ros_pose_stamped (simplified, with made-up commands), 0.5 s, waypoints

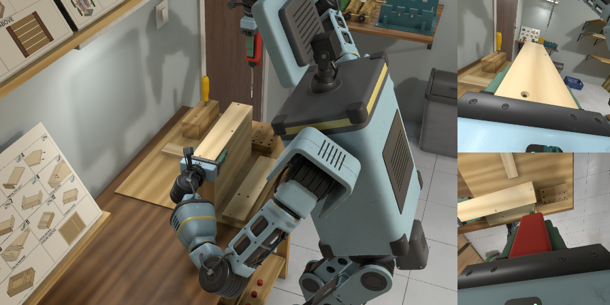R 390 -255 435, 0 0 -100, -2 -100 0, 42. L 424 7 197, 1 -100 0, -100 -1 -1, 75. Base. Camera -193 1407 1281, 30 -76 -58, -93 -37 0
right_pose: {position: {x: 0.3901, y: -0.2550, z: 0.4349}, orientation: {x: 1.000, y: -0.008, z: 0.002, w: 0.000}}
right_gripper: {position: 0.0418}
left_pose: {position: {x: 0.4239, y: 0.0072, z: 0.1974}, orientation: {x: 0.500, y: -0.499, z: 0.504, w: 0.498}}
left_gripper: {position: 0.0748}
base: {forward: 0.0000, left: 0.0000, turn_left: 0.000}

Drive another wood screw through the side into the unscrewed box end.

right_pose: {position: {x: 0.4214, y: -0.0608, z: 0.4313}, orientation: {x: 1.000, y: -0.008, z: 0.003, w: -0.002}}
right_gripper: {position: 0.0320}
left_pose: {position: {x: 0.4244, y: 0.0072, z: 0.1970}, orientation: {x: 0.501, y: -0.498, z: 0.507, w: 0.494}}
left_gripper: {position: 0.0648}
